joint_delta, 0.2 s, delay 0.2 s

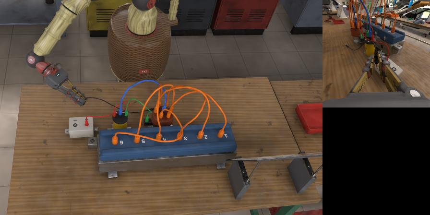R joints 60 21 68 44 62 87 37, 524 -363 963, 62 69 -38, 77 -63 12, 12. Torso joints 223. Base. Camera 1589 -351 2262, -59 21 -78, 20 97 11

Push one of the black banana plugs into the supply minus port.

R513708397399635583562488 B500500500
